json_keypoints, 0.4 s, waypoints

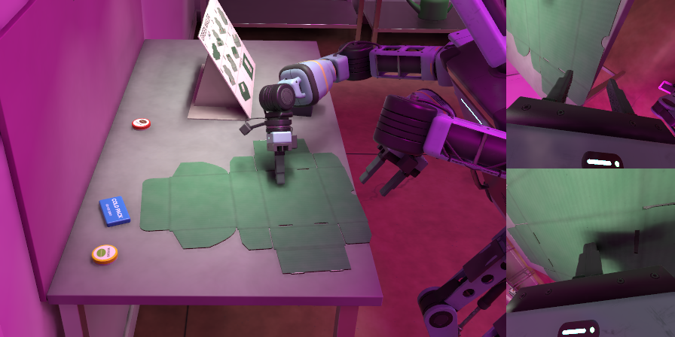R 553 -177 17, -1 50 -87, 4 -87 -50, 0. L 339 -73 63, 60 4 -80, -80 -6 -60, 60. Base. Camera 742 1122 888, -8 -84 -54, -100 8 2
{"right": {"points": [554.6, -237.0, 120.6, 552.8, -168.6, 21.6, 553.6, -185.9, 11.6]}, "left": {"points": [267.2, -78.0, 159.3, 307.1, -75.8, 39.3, 370.8, -70.8, 87.1]}, "base": [0.0, 0.0, 0.000]}

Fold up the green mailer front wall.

{"right": {"points": [527.3, -151.2, 109.5, 523.6, -82.5, 10.7, 524.4, -100.1, 0.5]}, "left": {"points": [268.3, -77.6, 159.2, 308.1, -75.5, 39.2, 371.9, -70.5, 87.0]}, "base": [0.0, 0.1, 0.000]}
